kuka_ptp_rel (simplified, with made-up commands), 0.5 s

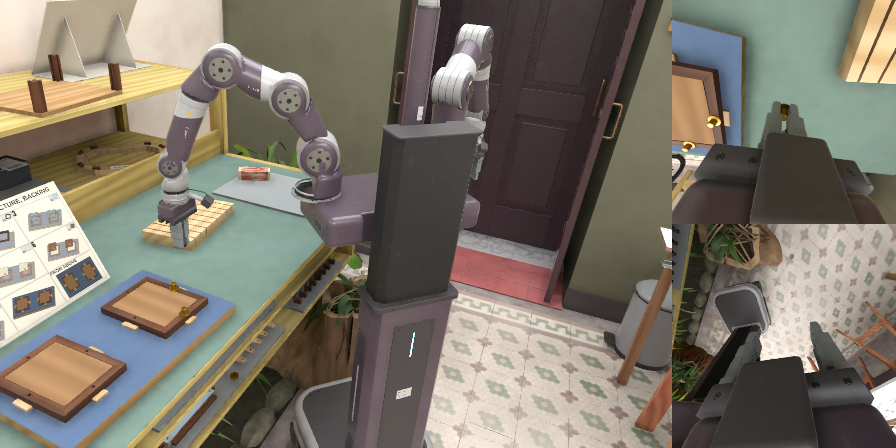R joints 53 -10 49 110 0 29 -52, 224 -401 172, 1 -1 -100, -1 -100 1, 71. L joints 73 28 28 103 2 23 -30, 166 528 95, 1 -2 -100, 70 -71 2, 11. Torso joints 794. Base. Camera -1066 622 786, 81 -36 -46, -37 -93 6

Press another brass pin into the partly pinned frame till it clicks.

L: PTP_REL {A1 14.38, A2 13.90, A3 -8.22, A4 -19.76, A5 -0.12, A6 14.13, A7 -14.28}
L: GRIP(0.4)
